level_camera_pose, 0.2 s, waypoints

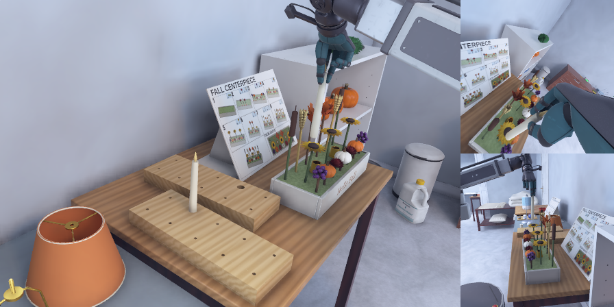R 250 213 937, -1 100 1, 55 0 83, 11, tips 15 35 122, 24 61 123, 6 60 123, -8 30 74, -18 32 66. Base. Camera 579, 4 42 90, 100 -9 0
R563553484499600501555500583011t500500500i500500500m500500500r500500500l500500500 B500500500

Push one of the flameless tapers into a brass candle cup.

R569551493500600501555499583008t500502499i500501500m500499500r500500499l500500501
